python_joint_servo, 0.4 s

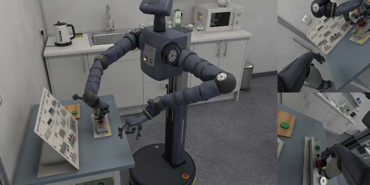R joints 75 -13 -96 44 -86 113 20, 479 38 79, 0 0 -100, -76 -65 0, 33, tips 15 23 125, 23 71 126, 6 70 126, -10 40 66, -21 39 59. L joints 21 90 -56 133 1 -34 69, 439 329 122, 34 10 -94, -89 36 -29, 66, tips 15 -6 125, 24 -87 125, 7 -87 125, -10 -40 66, -21 -39 59. Torso joints 746. Base. Camera 873 1213 897, -43 -77 -48, -87 50 -2
right.servo_j([1.310, -0.224, -1.678, 0.775, -1.509, 1.970, 0.344])
right.gripper.move(0.033)
right.move_thumb(0.015, 0.023, 0.125)
right.move_index(0.023, 0.071, 0.126)
right.move_middle(0.006, 0.070, 0.126)
right.move_ring(-0.010, 0.040, 0.066)
right.move_little(-0.021, 0.039, 0.059)
left.servo_j([0.369, 1.578, -0.977, 2.314, 0.018, -0.599, 1.209])
left.gripper.move(0.066)
left.move_thumb(0.015, -0.006, 0.125)
left.move_index(0.024, -0.087, 0.125)
left.move_middle(0.007, -0.087, 0.125)
left.move_ring(-0.010, -0.040, 0.066)
left.move_little(-0.021, -0.039, 0.059)
torso.move(0.746)
base.move(0.000, 0.000, 0.000)

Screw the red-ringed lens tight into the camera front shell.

right.servo_j([1.311, -0.227, -1.683, 0.779, -1.518, 1.974, 0.322])
right.gripper.move(0.028)
right.move_thumb(0.015, 0.027, 0.125)
right.move_index(0.023, 0.066, 0.126)
right.move_middle(0.006, 0.067, 0.126)
right.move_ring(-0.010, 0.040, 0.065)
left.move_index(0.024, -0.086, 0.125)
